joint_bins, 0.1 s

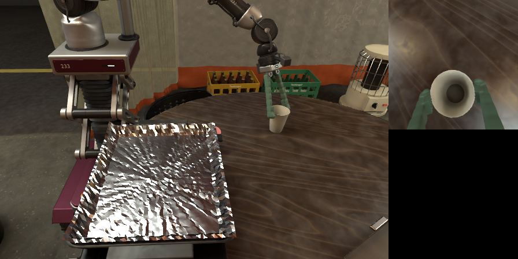R joints -70 70 -1 55 -25 36 51, 361 713 77, 34 25 -91, 60 -80 1, 65. Torso joints 184. Camera 1126 408 540, -82 2 -57, 2 100 0

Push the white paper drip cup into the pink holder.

128 128 128 128 128 128 128 154 128
